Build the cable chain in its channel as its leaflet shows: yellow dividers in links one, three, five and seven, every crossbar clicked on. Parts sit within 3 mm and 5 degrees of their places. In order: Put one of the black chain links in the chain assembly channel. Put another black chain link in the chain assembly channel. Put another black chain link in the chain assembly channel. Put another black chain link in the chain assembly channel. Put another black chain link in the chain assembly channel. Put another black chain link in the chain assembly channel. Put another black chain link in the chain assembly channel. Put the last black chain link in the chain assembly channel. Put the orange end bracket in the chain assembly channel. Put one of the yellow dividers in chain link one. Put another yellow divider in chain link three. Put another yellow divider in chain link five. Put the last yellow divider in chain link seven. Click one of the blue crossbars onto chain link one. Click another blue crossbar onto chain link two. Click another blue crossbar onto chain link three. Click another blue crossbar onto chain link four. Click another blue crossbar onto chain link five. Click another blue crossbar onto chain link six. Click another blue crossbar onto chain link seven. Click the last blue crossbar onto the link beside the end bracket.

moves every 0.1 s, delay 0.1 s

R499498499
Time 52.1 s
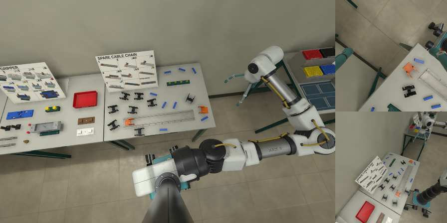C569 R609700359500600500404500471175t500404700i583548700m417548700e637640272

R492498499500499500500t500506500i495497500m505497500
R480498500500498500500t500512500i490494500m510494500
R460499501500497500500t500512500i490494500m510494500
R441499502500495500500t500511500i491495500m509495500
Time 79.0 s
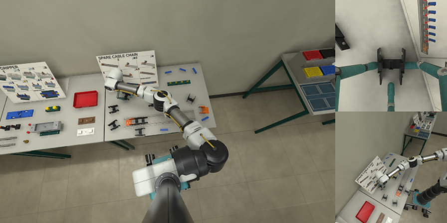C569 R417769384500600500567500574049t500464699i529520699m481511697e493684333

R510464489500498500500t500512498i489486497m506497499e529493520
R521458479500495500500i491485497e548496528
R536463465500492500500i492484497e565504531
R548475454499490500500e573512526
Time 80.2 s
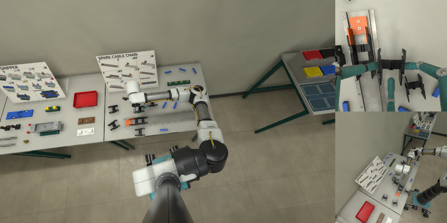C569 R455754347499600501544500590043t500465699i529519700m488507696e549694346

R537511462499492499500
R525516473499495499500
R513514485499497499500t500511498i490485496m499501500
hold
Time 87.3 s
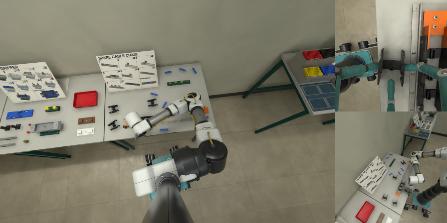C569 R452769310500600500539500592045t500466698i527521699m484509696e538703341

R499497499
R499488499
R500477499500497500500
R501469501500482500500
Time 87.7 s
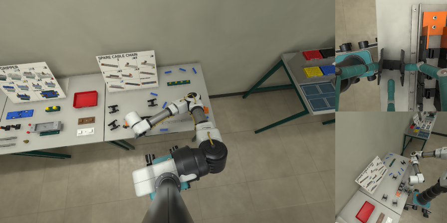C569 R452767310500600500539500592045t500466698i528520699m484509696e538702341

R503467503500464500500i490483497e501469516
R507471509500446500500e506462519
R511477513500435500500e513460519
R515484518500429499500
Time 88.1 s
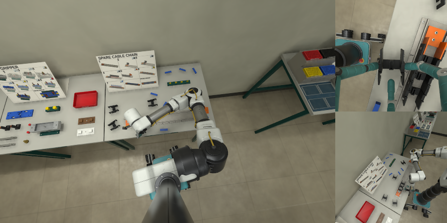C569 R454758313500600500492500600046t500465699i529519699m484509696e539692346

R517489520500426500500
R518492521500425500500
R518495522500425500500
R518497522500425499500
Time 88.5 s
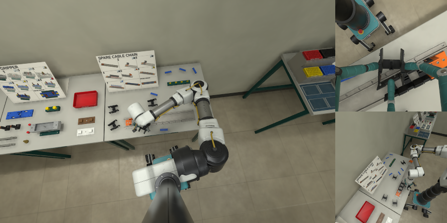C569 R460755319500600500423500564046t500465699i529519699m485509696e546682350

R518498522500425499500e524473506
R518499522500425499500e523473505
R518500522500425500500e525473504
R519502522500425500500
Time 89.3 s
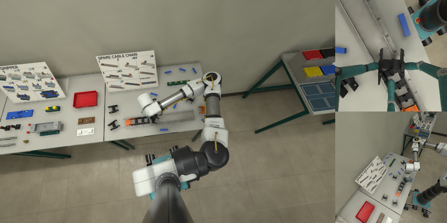C569 R470756333500600500436500423046t500465699i530519699m485509696e558669352

R505511506500464500500
R502509502500478500500
hold
hold
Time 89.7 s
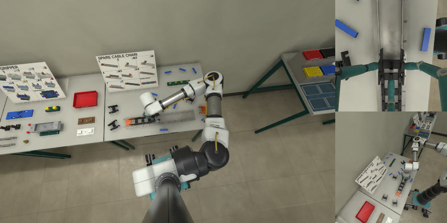C569 R472759335500600500463500407046t500465699i530519699m485509696e560668352

hold
Ri489483496
hold
hold
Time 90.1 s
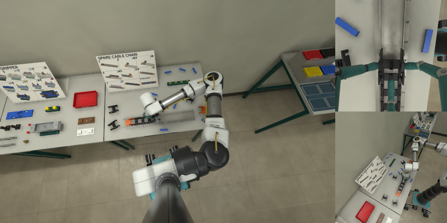C569 R472760335500600500464500407046t500465699i530519699m485509696e559668352

R500500499
R500503499500500499500
R500507499
R500510499
R499513499
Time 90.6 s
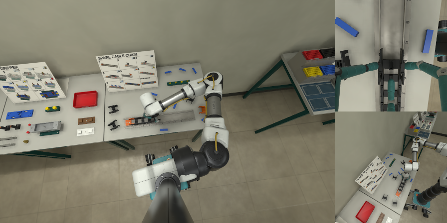C569 R472761335501600500464500407046t500465699i530519699m485509696e559669352

R499515499
R499515499
R499513499
R499510499
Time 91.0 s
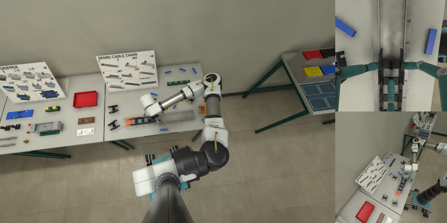C569 R472766335501600500464500407046t500465699i530519699m485509696e559672351

R499507498
hold
R499501499
hold
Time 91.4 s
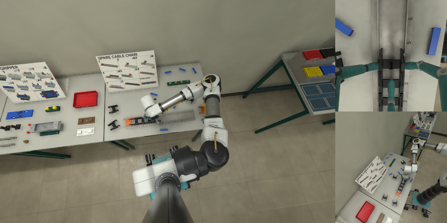C569 R472768335501600500464500407046t500465699i530519699m485509696e558673351

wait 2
Rt500509499i491489497
Rt500503500i497496499
Rt500499500i501500500
Rt500499500i501500500m499501500
Rt500498500i501500500m498501500
Rt500498500i502501500m497502500
Rt500494500i505502500m492504501
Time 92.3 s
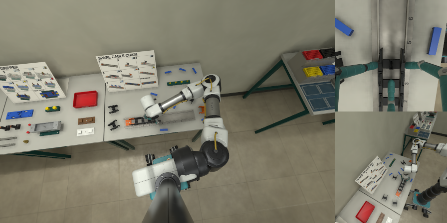C569 R472768335501600500464500407051t500462699i532520699m483510696e558674351

Rt500492500i507503500m484509502
Rt500495500i505501500m484509502
Rt500499501i501500501m489507502
Ri499499500m495503501
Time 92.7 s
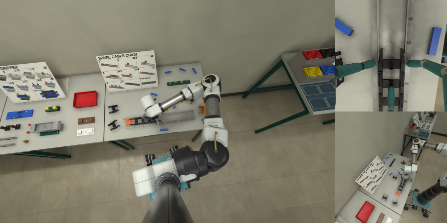C569 R472768335501600500464500407073t500455699i538522699m465520699e558674351

Rt500501500m497501501
hold
Rm499501500
R500497499m499501500
R500487499e503488502
R499475502500499500500e503481503
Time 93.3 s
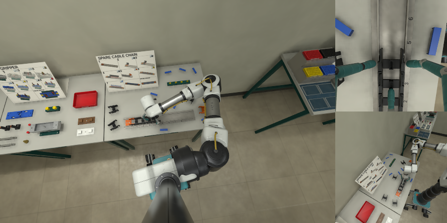C569 R472767335501600500464500407074t500457699i537522699m462522699e558673351

R494466518e502475504
R489464538500498500500
R483472559500497500500
R480483571500497501500
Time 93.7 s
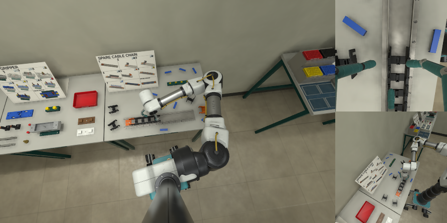C569 R469758345501600500466500406074t500457699i537522699m462522699e558665353

R480496572500497501500
R482505566501497501500
R486513550
R491517533501498500500
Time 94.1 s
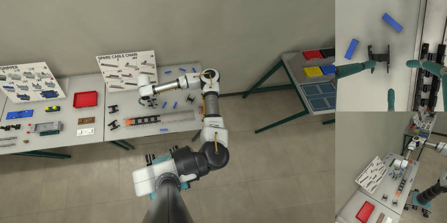C569 R464758366500600499469499405074t500457699i537522699m462522699e552665353

R495514517
hold
hold
hold
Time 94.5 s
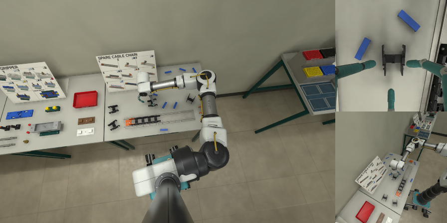C569 R463762371500600500470500405074t500457699i537522699m462522699e550667353

R499500499
hold
hold
R502499496
R504500493e505498500
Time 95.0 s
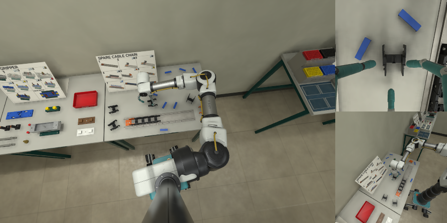C569 R463762371500600500470500405074t500457699i537522699m462522699e550667353

R504503493
R502507495
R500513497
R500516498
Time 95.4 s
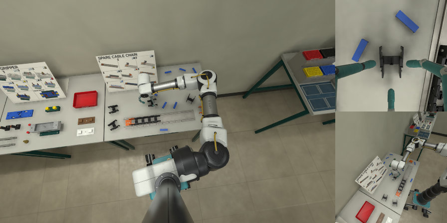C569 R464764369500600500470500405074t500457699i537522699m462522699e551668353

R499516499
R499513499t500503500i498499500m502499500
R499508499i496497500m504497500
Rt500508499i490494499m510494499
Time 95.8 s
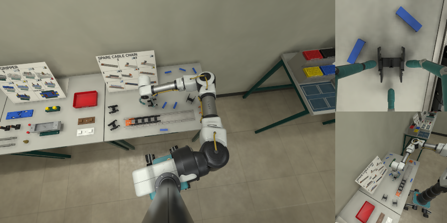C569 R464769369500600500470500405069t500459699i535520699m464521699e550670352

Rt500501500i499499500m502499500
Rt500501500i499500500m501500500
Rt500499501i501500501m503498501
Rt500504500i495497500m506497500
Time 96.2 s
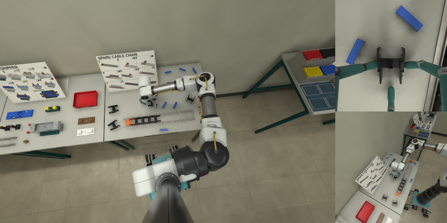C569 R464769369500600500470500405062t500461699i532519699m469518699e550671352

Rt500508499i490494498m510494498
Rt500513497i485491496m513492496
Ri487490497m510494497
Rt500513498i488486497m507496498
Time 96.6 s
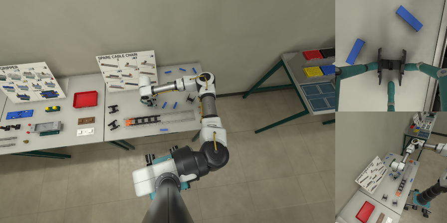C569 R464769369500600500470500405046t500465698i526521699m483509696e550671352

Rt500511499i489484497
Ri490483497m502499500
hold
R500496499
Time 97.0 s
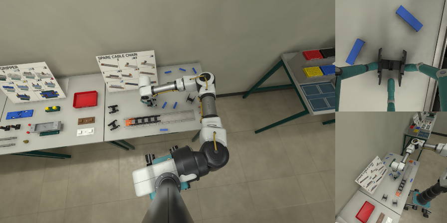C569 R464769369500600500470500405044t500465699i527520699m486508696e550671352

R500487499
R500476498500503500500
R502467496500518500500
R505465492500537500500i491483497e513485501
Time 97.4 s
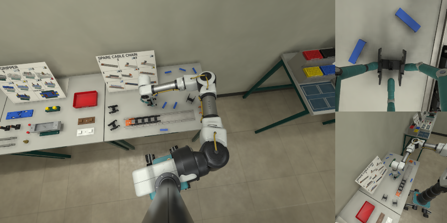C569 R464764369500600500466500406044t500465699i527520699m486508696e551668353

R511469485500555500500e518487500
R517476479500566500500
R522484474500572500500
R524490472500574500500
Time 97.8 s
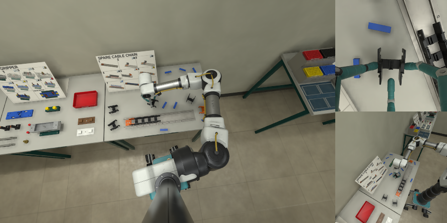C569 R469755364500600500416500445044t500464699i529519700m486508696e558665352

R525494471500575500500
R525497470500576499500e529510492
R525498470499576500500e528510491
R525498470499576500500e527508491
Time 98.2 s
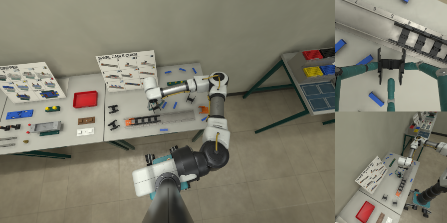C569 R476754355500600501403500523044t500464699i529519700m486508696e567669350

R525500470499576500500
R525500470500576500500
R525501471500575499500
R524503471500574500500
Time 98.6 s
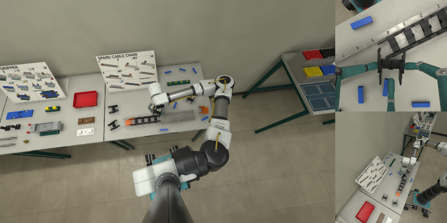C569 R484755346500600500451500587044t500464699i529519700m486508696e575672347

R522505473500569500500e524514487
R519508477500562500500
R514510483500549500500
R508512489499535500500
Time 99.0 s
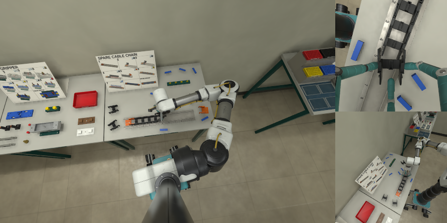C569 R491757339500600500518500598044t500464699i529519700m486508696e582677344

R504509494500521500500
hold
Ri490483496
hold
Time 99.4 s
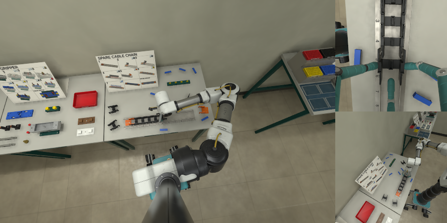C569 R492759338500600500535500594044t500464699i529518700m487508696e583680342

hold
hold
R499501499
R499503500
R499507500501500500500
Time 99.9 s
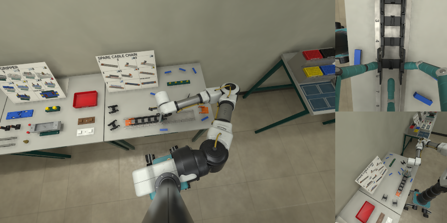C569 R492760338500600500535500594045t500464699i530518700m486508696e583680342

R499510499
R499513499
R499515499
R500515499
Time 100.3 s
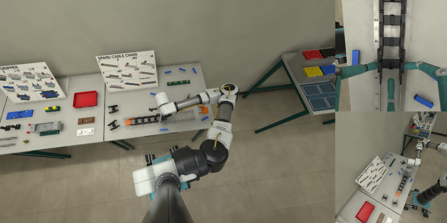C569 R492763338500600501535499594045t500464699i530518700m486508696e582682342

R500513499
R500510499
R500506499
hold
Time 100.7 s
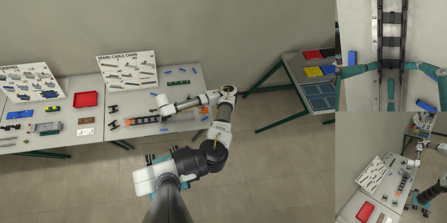C569 R492768338500600501535499594045t500464699i530518700m487508696e583684341

R500501499
hold
hold
Rt500506499i494492498
Rt500501500i499500500
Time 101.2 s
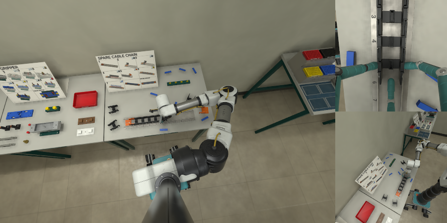C569 R492768338500600501535499594046t500463699i530519700m486508696e583684341

Rt500499500i501500500m499501500
Rt500498500i501500500m498501500
Rt500498500i502500500m497501500
Rt500497500i502501500m497502500
Rt500492500i507503500m487508502
Rm481511503
